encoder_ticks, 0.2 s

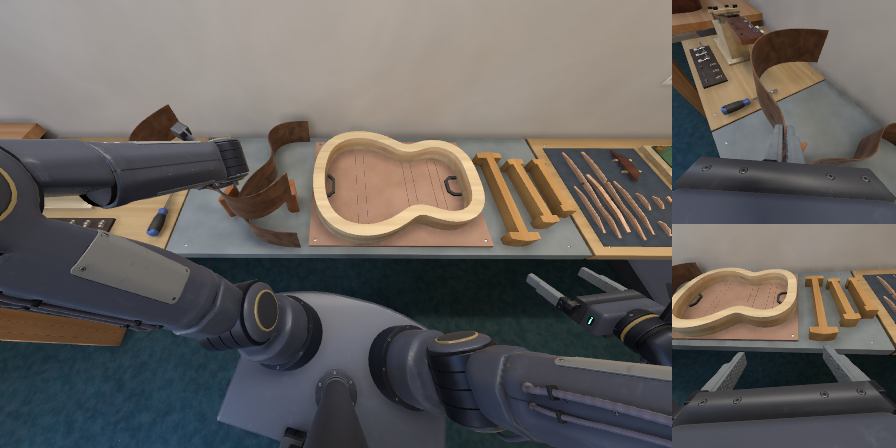R joints 62 -6 -13 126 56 64 47, 289 -415 1051, 77 28 -58, 34 -94 0, 110. L joints 18 0 8 128 90 -55 114, 372 453 1073, 31 72 -62, 92 -39 0, 4. Torso joints 537. Base. Head 13 60. Camera 36 15 1534, 49 12 -87, 23 -97 0
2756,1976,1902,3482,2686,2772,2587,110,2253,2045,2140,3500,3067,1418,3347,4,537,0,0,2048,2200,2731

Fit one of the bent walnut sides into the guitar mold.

2756,1976,1902,3482,2686,2772,2587,110,2208,2134,2177,3431,3135,1266,3426,0,537,0,0,2048,2200,2731
